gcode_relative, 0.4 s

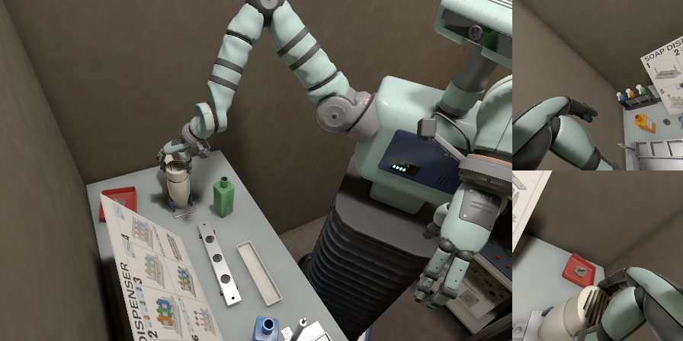R 269 -591 164, 1 1 -100, 35 -94 -1, 52, tips 11 6 104, 18 71 105, 3 70 105. L 466 -35 439, 0 0 -100, -100 0 0, 81, tips 13 10 103, 18 -89 104, 3 -89 105. Base. Camera 749 -174 767, -68 -25 -69, -43 90 9

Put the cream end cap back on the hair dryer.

T1 G91 G1 X-0.5 Y-0.8 Z-1.0 A0.1 B-0.4 C-41.7 S36.7
T2 G91 G1 X0.3 Y0.1 Z-0.2
